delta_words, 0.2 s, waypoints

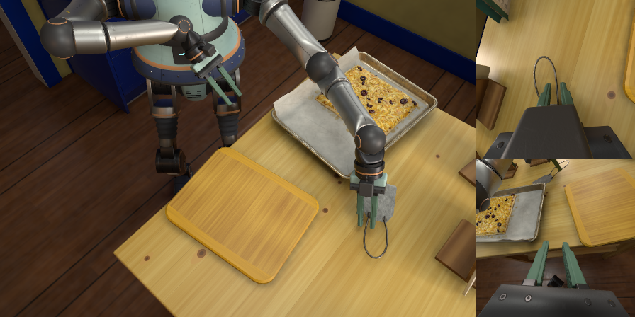R -14 797 738, 59 72 -37, -73 27 -63, 27. L 331 899 400, 10 84 -53, -90 31 32, 18. Camera 943, 0 83 55, 100 0 0

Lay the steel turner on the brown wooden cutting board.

R right 0 tipaway 0 L right 1 down 16 near 8 ccw 1
